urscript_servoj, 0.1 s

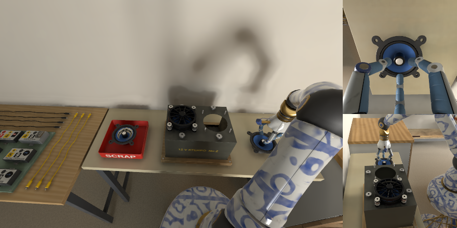R joints 40 34 4 92 -2 55 -5, 463 -300 98, 0 0 -100, 86 -51 0, 42, tips 0 -29 147, 25 15 146, -25 15 147. Torso joints 487. Base. Camera 20 155 711, 69 4 -73, 5 -100 0
servoj([0.6939, 0.5890, 0.0715, 1.5991, -0.0413, 0.9547, -0.0811])
rq_move(179)
set_thumb([0.000, -0.029, 0.147])
set_index([0.025, 0.015, 0.146])
set_middle([-0.025, 0.015, 0.147])
set_torso([0.487])
set_base([0.000, 0.000, 0.0000])

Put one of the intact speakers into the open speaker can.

servoj([0.6934, 0.5961, 0.0709, 1.6018, -0.0416, 0.9454, -0.0808])
set_thumb([0.000, -0.029, 0.146])
set_base([0.000, 0.000, 0.0004])
